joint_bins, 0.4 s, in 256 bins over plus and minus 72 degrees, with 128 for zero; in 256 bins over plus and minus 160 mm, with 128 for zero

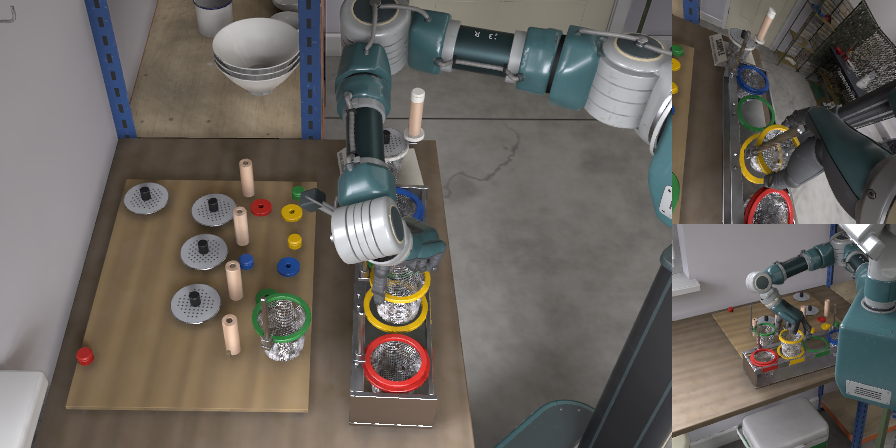R joints 93 61 -104 111 111 -108 -140, 359 -262 151, -1 1 -100, -98 -21 1, 80, tips 16 0 125, 23 95 126, 6 95 125, -10 43 56, -22 42 51. Torso joints 765. Base. Camera 915 239 1047, -45 -52 -73, -76 65 1

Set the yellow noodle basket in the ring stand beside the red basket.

121 126 123 125 121 136 125 173 128 128 128 128 128 128 128 128 128 128 128 128 128 128 128 127 128 128 128
